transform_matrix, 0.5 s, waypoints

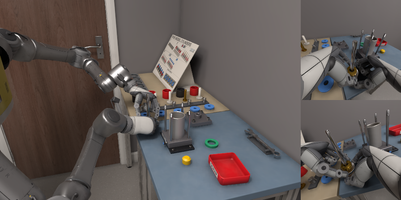R 619 51 16, 31 75 -59, 93 -38 1, 27, tips 13 19 134, 16 77 135, 7 48 68, -11 47 60. L 620 57 45, -7 -60 -80, -99 11 0, 28, tips 14 -20 134, 16 -79 135, 7 -48 71, -11 -45 64. Base. Camera 444 -740 500, 21 89 -42, 97 -24 -2
right matrix: 0.217 0.926 0.308 0.619 0.544 -0.377 0.749 0.051 0.810 0.005 -0.586 0.016; gripper: 0.027; thumb: 0.013 0.019 0.134; index: 0.016 0.077 0.135; middle: 0.007 0.048 0.068; ring: -0.011 0.047 0.060
left matrix: -0.088 -0.994 -0.070 0.620 -0.792 0.112 -0.600 0.057 0.604 0.003 -0.797 0.045; gripper: 0.028; thumb: 0.014 -0.020 0.134; index: 0.016 -0.079 0.135; middle: 0.007 -0.048 0.071; ring: -0.011 -0.045 0.064
base: 0.000 0.000 0.000

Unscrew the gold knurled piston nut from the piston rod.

right matrix: 0.218 0.926 0.308 0.619 0.545 -0.378 0.748 0.051 0.809 0.005 -0.587 0.014; gripper: 0.012; thumb: 0.019 0.045 0.128; index: 0.019 0.053 0.128; ring: -0.011 0.046 0.061
left matrix: -0.339 -0.904 -0.261 0.622 -0.712 0.428 -0.557 0.058 0.615 -0.003 -0.788 0.047; gripper: 0.026; thumb: 0.014 -0.021 0.134; index: 0.016 -0.080 0.135; middle: 0.007 -0.048 0.079; ring: -0.011 -0.043 0.071
